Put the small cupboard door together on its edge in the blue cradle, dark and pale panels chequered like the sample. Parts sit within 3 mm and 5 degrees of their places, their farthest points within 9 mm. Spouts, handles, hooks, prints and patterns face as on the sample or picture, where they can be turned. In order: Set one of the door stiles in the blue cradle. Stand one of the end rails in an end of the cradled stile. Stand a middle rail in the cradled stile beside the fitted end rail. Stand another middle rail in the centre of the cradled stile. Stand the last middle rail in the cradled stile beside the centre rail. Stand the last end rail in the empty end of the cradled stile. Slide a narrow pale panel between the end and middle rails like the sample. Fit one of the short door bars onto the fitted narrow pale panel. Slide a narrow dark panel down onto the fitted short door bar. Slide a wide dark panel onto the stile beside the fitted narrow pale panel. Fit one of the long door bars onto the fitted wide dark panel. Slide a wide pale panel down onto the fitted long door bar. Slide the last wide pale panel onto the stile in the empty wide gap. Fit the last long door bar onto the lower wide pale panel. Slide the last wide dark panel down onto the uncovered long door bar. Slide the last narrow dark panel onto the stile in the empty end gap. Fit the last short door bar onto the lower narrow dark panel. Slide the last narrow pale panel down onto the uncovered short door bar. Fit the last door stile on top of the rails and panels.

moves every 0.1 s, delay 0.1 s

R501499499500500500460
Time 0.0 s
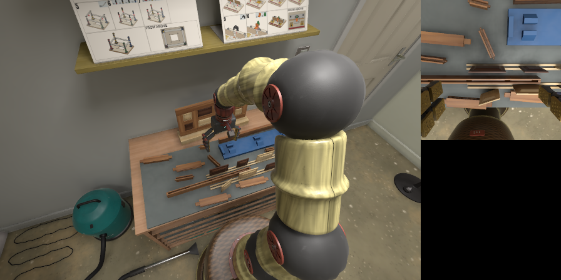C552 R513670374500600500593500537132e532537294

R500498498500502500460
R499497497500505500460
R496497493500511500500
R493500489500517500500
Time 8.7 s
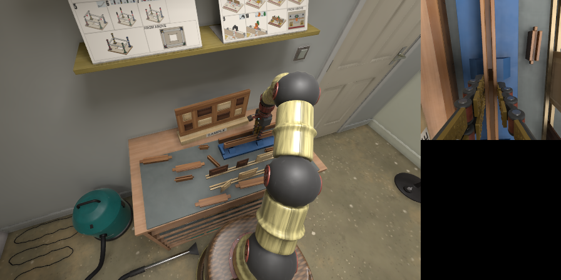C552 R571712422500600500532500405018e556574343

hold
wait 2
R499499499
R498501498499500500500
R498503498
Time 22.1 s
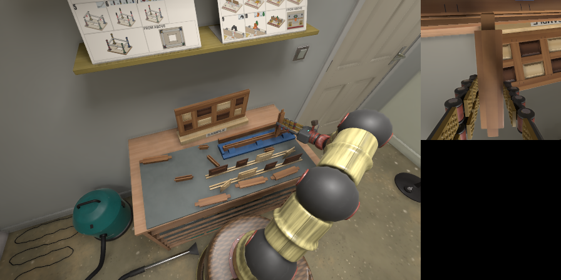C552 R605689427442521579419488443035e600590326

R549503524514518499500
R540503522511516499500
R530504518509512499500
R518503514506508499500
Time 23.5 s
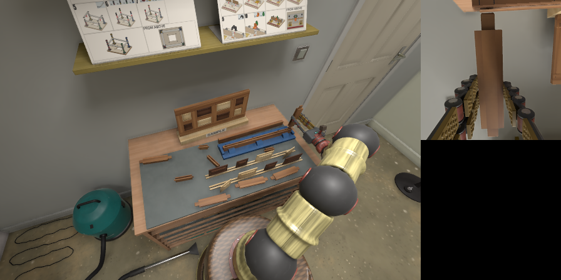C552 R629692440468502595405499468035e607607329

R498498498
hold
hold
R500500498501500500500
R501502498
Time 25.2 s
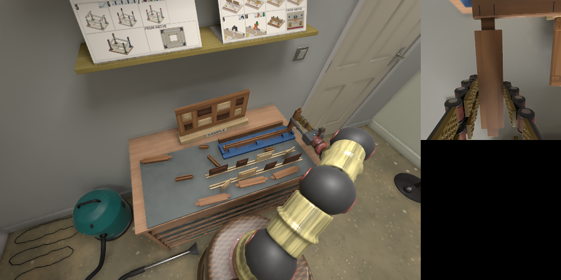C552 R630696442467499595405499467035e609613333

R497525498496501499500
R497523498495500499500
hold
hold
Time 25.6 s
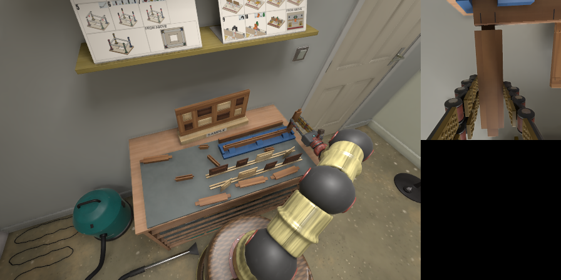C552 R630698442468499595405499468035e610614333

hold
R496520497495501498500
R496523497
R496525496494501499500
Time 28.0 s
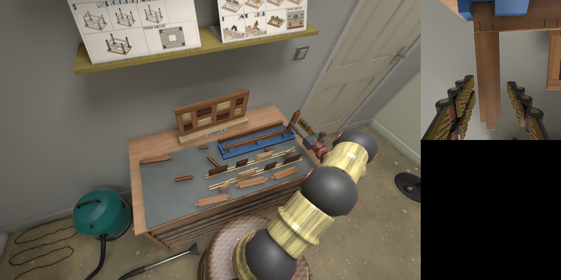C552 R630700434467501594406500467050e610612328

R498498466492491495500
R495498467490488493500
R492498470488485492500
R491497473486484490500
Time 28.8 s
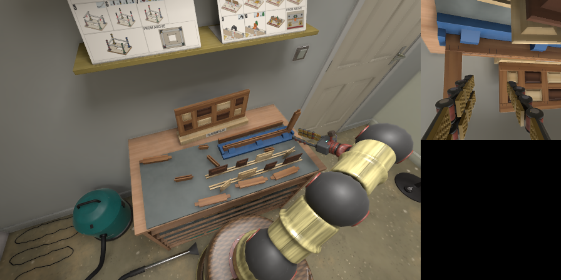C552 R625699411441538571424504435050e611595318

R488497475488483486500
R489497475489483485500
R488498476489483485500
R488497476490483484500
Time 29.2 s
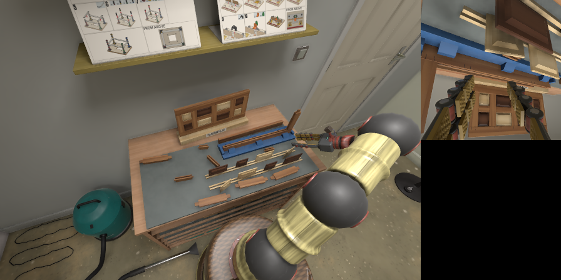C552 R620699401437561549442505419050e607585318

R488497476491483484500
R488497476492483483500
R488498476493483483500
R488499476494483483500
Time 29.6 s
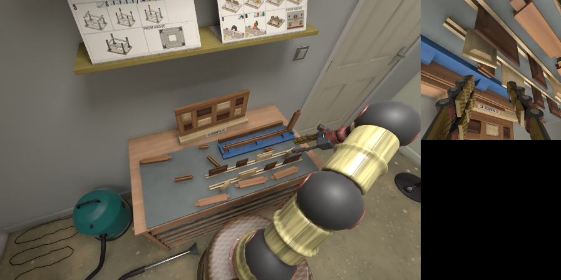C552 R616699391445579527464506407050e599575318

R488500476494483483500
R488501477495482483500
R488502478496482483500
R489505478498482483500
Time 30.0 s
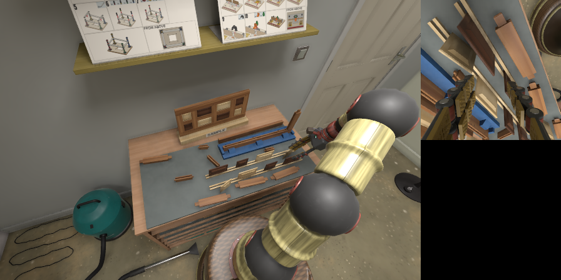C552 R611700382461591509489505401050e589567317

R489507478499482483500
R490510480499482484500
R491512482499482484500
R492517484500484486500
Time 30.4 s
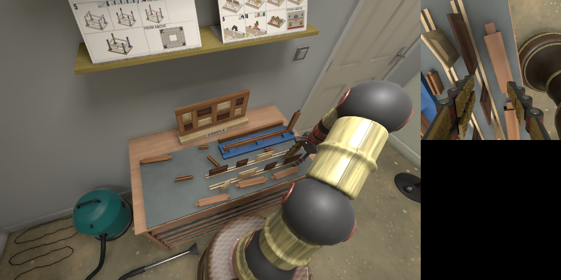C552 R608704374482598500515503401050e579560314

R493520486501486488500
R494521489501489491500
R496518492501492494500
R497515494501495497500
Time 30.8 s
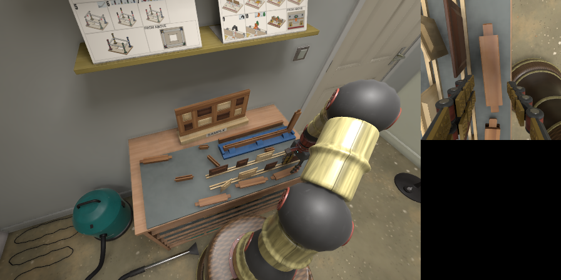C552 R605712369498600499533500406050e573560314

R498510496
R499505497500499499500
hold
hold
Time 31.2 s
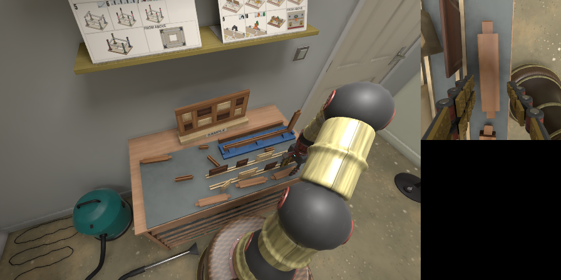C552 R605717368500600500537500407050e573562316

R499498499
R499499499
R499502499
R498506500500501500500
R497512500
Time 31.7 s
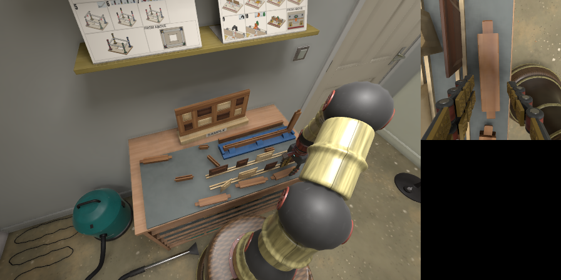C552 R605717368500600500537500407050e573562316

R498516500
R499519499
R499518499
R499514498
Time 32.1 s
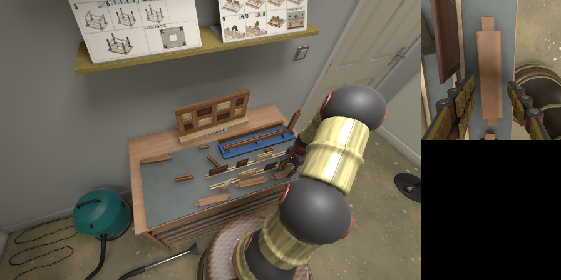C552 R604724368500600499536499407050e575567320

R499509498
R500503499
hold
hold
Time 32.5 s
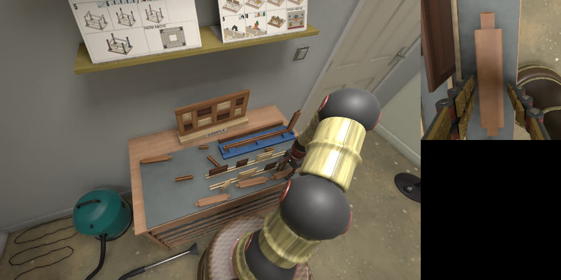C552 R604729368500600500536500407050e576570322

hold
R499499499
hold
R500499499
R500499499
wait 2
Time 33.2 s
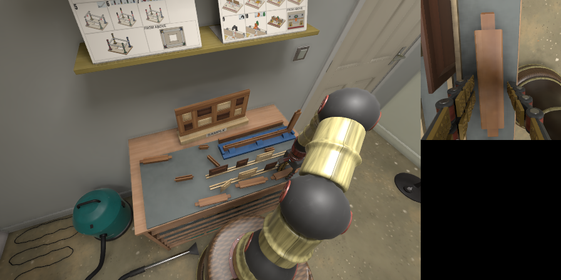C552 R604729368500600500536500407050e576570322

hold
R500498499500500500460
R500498499500500500460
R500498499501500500460
hold
R499498498
R499498498500500500460
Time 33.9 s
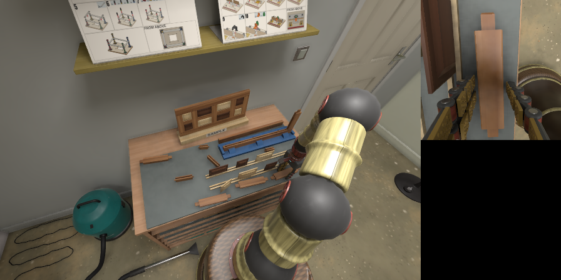C552 R604729368500600500536500407044e576570322

R499498499500500500460
hold
hold
hold
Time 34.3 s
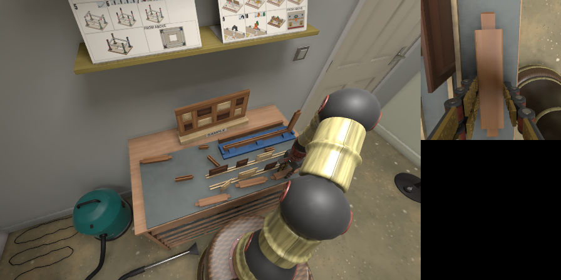C552 R604729368500600500536500407035e576570322

hold
R500496499
R500491499500501501500
R499486499499503502500
R499481499499505503500
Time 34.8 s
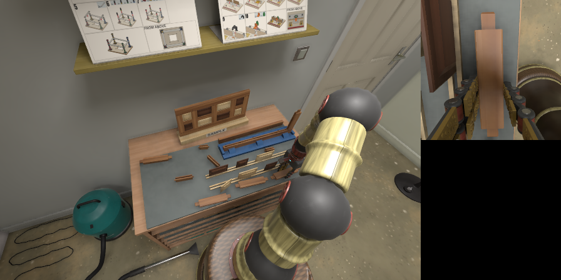C552 R604728368500600500536500407035e576569321

R500475499498507506500
R500470500498511509500
R500467502497514512500
R500466504497516514500
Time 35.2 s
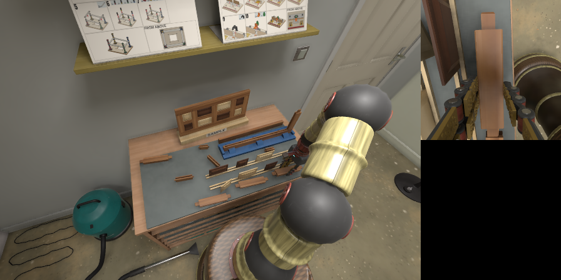C552 R604719368492600498526501403035e577565318

R501464506498516515500
R501465508499517516500
R501466510500517517500
R502467513501517518500
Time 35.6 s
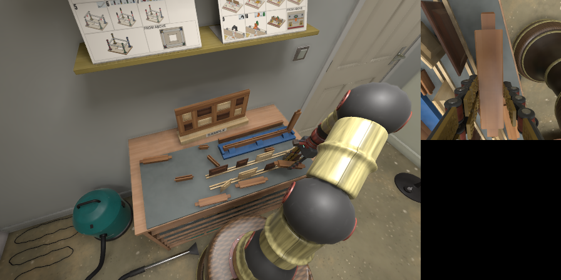C552 R604704372469595500499500400035e582562314

R503468517502517517500
R504471519503516517500
R505472522504516517500
R505475524505516517500
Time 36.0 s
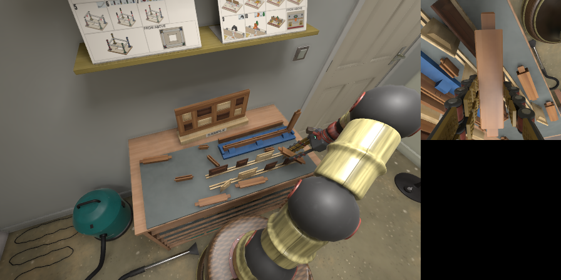C552 R605691379448585513476500403035e589563313

R506477526507516517500
R506480527508517516500
R506483529508517516500
R505485531509517515500
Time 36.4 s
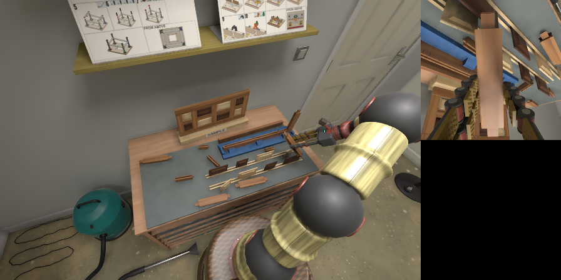C552 R608683391436569533454500411035e595567313

R504490533510516515500
R503493534511517514500
R502498533512517513500
R500501533513517512500
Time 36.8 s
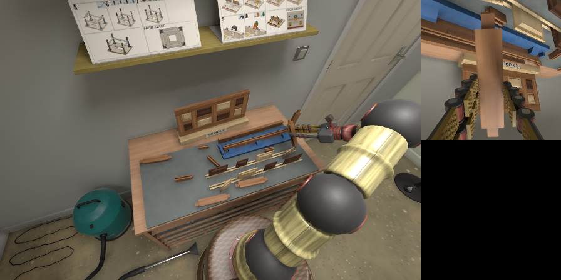C552 R610679403433552553438500422035e598572314

R499505533513517512500
R498509532513518511500
R496512531514518510500
R494515528514518509500
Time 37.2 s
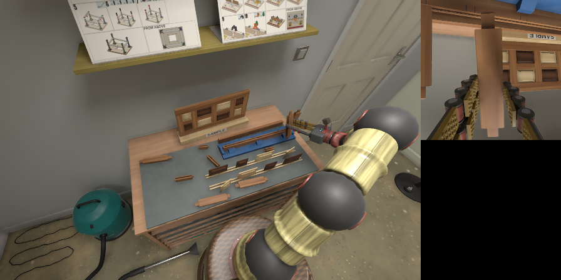C552 R610681418441530575421500438035e601580318

R494517526513517508500
R495517522511515506500
R495515517510513504500
R496511512507510503500
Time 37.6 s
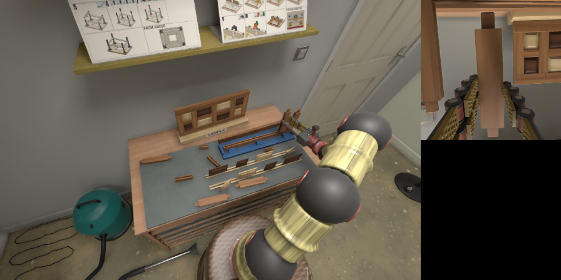C552 R609688429458509590409500458035e600592325

R496508506504507502500
R497503503502504501500
hold
hold
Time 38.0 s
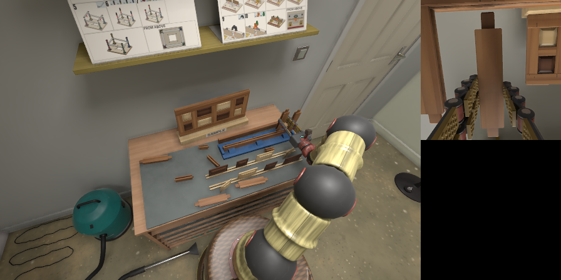C552 R608692433468501595405500468035e598598329

hold
R499501498
R500503498
R500505498
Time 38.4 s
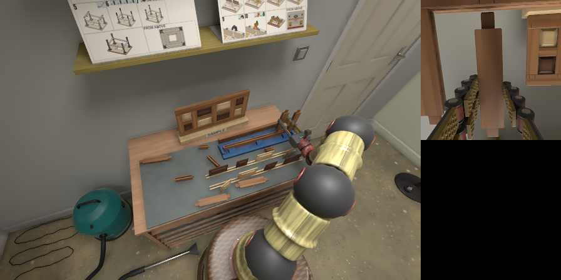C552 R607693433468501595405500468035e598598329

R500506499
R499507499
R499510499498500499500
hold
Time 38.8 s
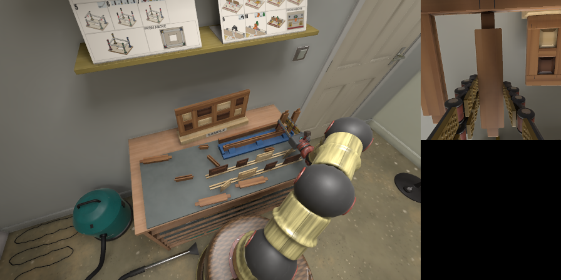C552 R608694434468500595405500468035e599601331

hold
hold
R499508499498501499500
R499505498
R498502499
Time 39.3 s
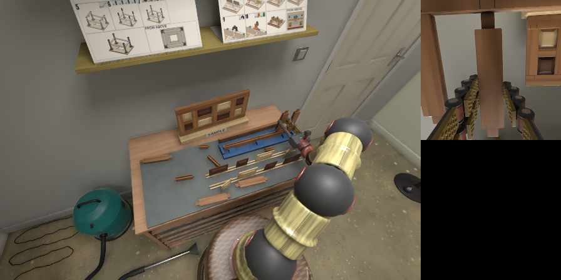C552 R609694434468500595405499468035e600601332

R499498499
R499495498
R499493497
hold
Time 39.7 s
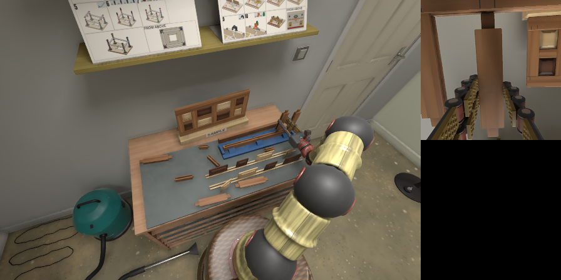C552 R608693433469502595405500469035e598598329

hold
R499497498
hold
hold
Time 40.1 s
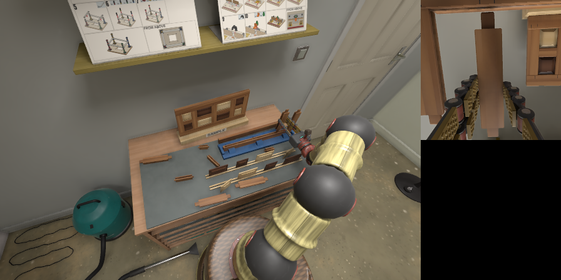C552 R608692433469502595405500469035e598598329

hold
hold
R499497498
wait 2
R500498499
hold
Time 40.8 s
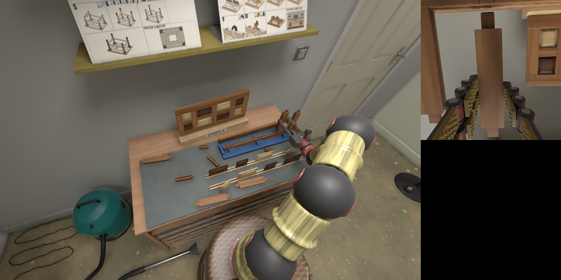C552 R608692432469502595405500469035e598597329

R500499499
R499501498
R499503498
R500505498
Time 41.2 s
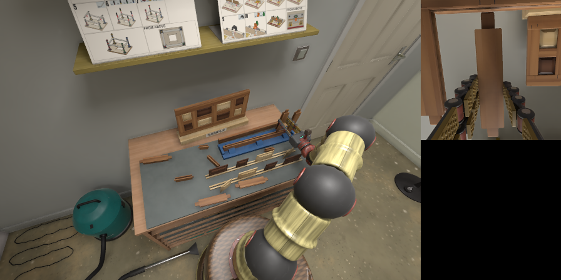C552 R608693432469502595405500469035e598598329

R500506499
R499506499499500500500
R499505499
hold
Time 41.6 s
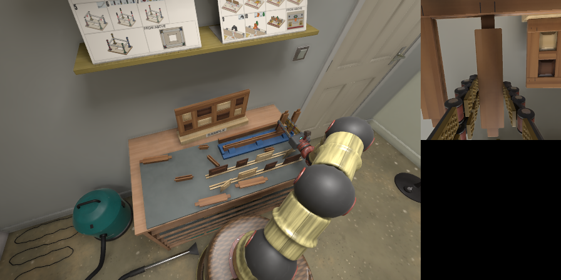C552 R608695433469502595405500469035e599600330

hold
hold
R498508499498500499500
R497511498497500499500
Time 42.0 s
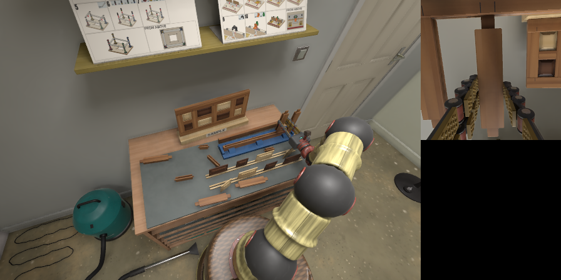C552 R608695433468502595405499468035e599600331

R497514497
R496517496496501499500
R496521496
R496524497
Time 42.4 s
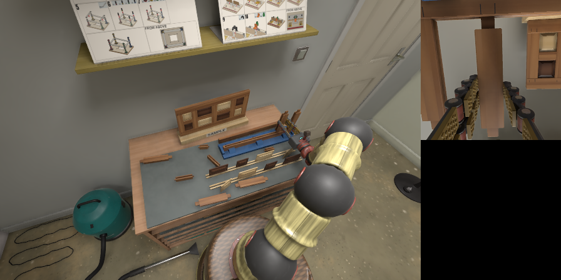C552 R609695434469502595405500469035e599601332

R497528497
R497531497
R497531497493500499500
R497533498492500499500
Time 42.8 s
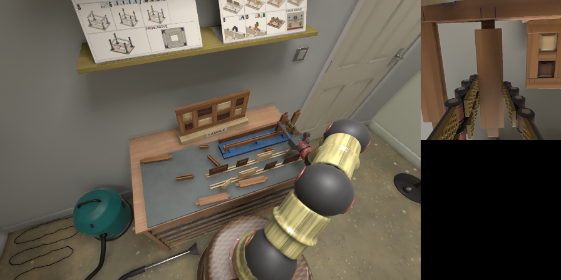C552 R609696435469500595405500469035e601603334

hold
hold
R501502503500500500500
R501502503
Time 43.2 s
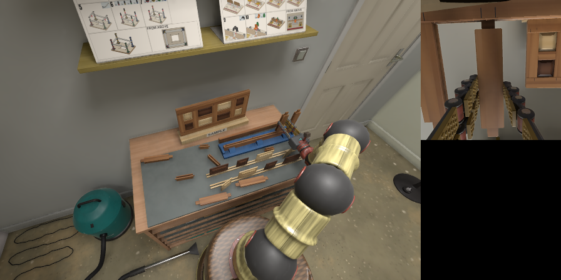C552 R610696436468500595405499468035e602604336

hold
hold
hold
R500502500501501498515
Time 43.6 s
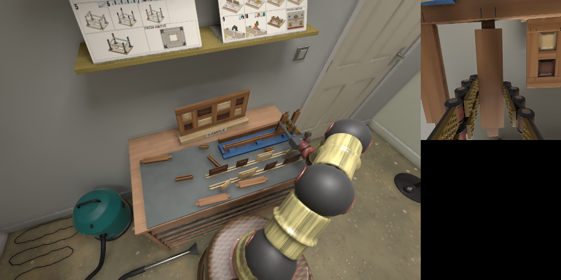C552 R609696434468500595405497468035e600603332

hold
hold
hold
hold
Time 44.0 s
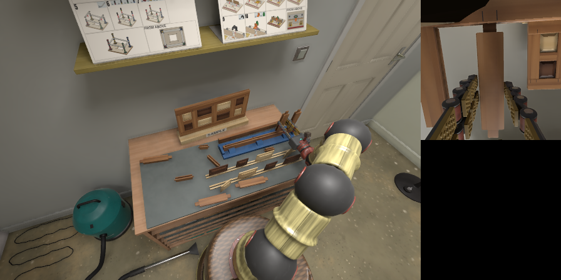C552 R609698433468501595405498468046e600603331

hold
hold
hold
hold
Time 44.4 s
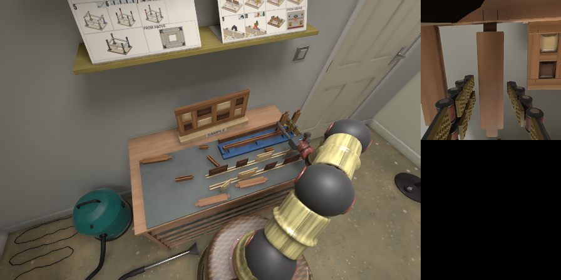C552 R609697433468500595405499468050e600603331

hold
hold
R499494499
R498490498
R498482498500500499500
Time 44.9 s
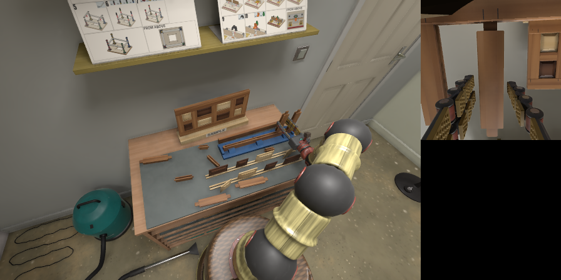C552 R608696433468500595405499468050e599602330

R498476498
R497468499501500499500
R497464499501500499500
R497466499
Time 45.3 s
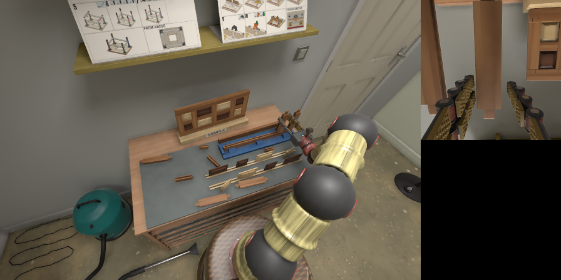C552 R608686433469500595405501469050e597595328

R498471499500500499500
R498480499
R499486499
R499493499
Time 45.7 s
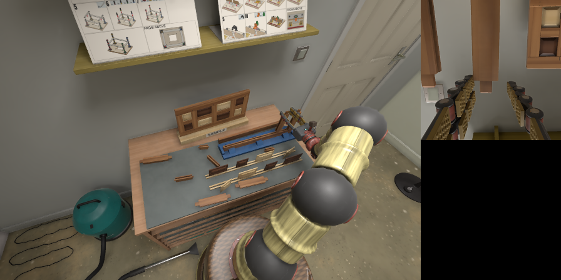C552 R607676433469501595405502469050e594586325

hold
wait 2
R499497498500500500466
hold
hold
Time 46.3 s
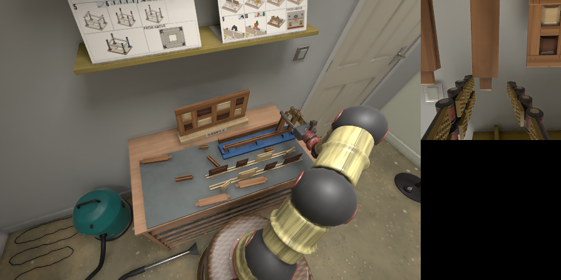C552 R607675433469501595405501469050e593585325

hold
hold
hold
hold
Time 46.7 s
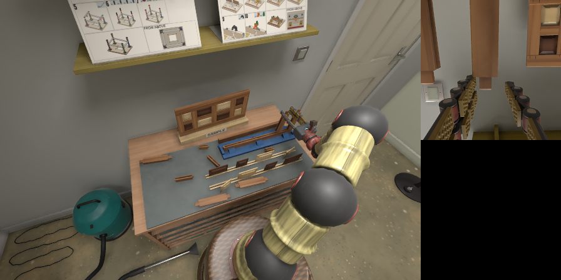C552 R607675433469501595405501469041e593585325

hold
hold
hold
hold
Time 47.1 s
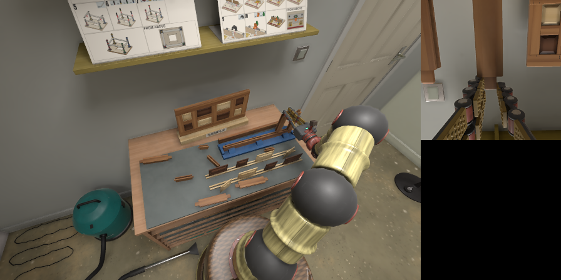C552 R607675433469501595405502469018e593585325

hold
R499504498499500500500
R498510497498500499500
R498516497497500499500
R498521497496501500500
R497524497
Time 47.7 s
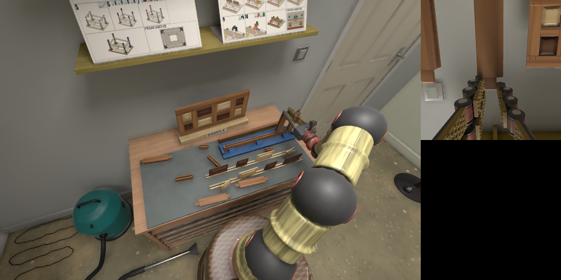C552 R608675434469501595405503469018e594586327

R497527497495500501500
R496527497
hold
hold
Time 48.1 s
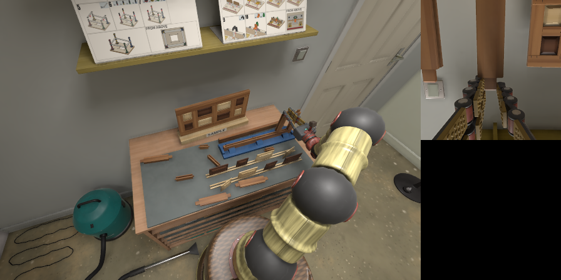C552 R609676435469499595405504469018e595588329

hold
R495526498492500501500
hold
R495526497
hold
